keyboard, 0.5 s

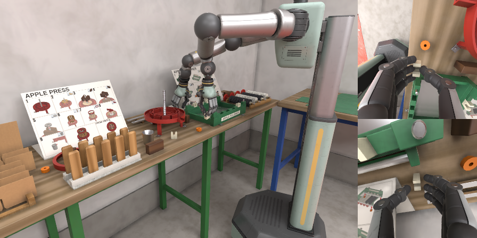R 3 452 1481, -13 98 18, -82 -1 -58, 27, tips 0 -23 145, 23 22 146, 0 21 147, -23 22 146. L 144 398 1193, 0 100 -1, -75 1 66, 9, tips 0 13 145, 23 -11 146, 0 -13 147, -23 -9 146. Base. Camera 499, 0 34 94, 100 1 0

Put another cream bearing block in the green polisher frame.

R> a1 f13 s1 x15 thumb 0 5 0 index 0 -6 0 middle 0 -4 0 ring 0 -6 0 L> x9 thumb 0 1 0
